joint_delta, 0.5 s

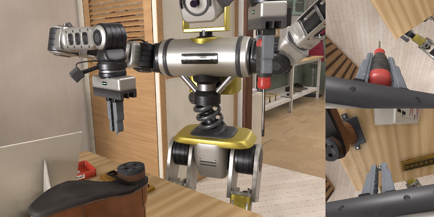R joints 105 29 -96 96 -77 91 -93, 444 -96 269, -1 0 -100, -36 -93 1, 8. L joints 149 45 -127 102 -51 93 157, 390 232 406, 0 0 -100, -93 -38 0, 29. Torso joints 430. Base. Camera 1068 325 470, -88 -42 -21, -42 91 -4

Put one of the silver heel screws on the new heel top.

R459273502137480513340499 L500500500500500500500471 B500500500
